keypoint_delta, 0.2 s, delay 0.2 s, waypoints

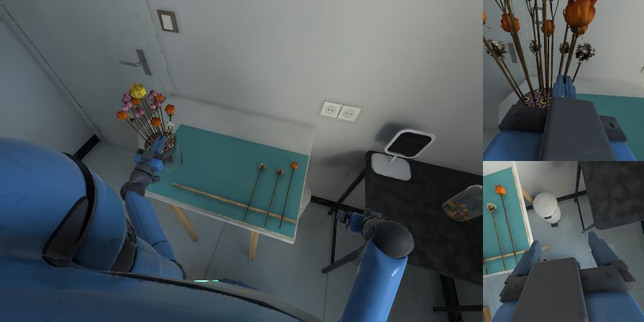R 364 655 243, 20 85 49, 93 0 -38, 94. L -308 615 551, 26 -11 96, 96 15 -24, 4. Base. Head 22 54. Camera 834, 0 81 59, 100 0 0

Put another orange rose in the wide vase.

R500500501499500500499500500 L501498502507505498488502503 B500500500 E501500
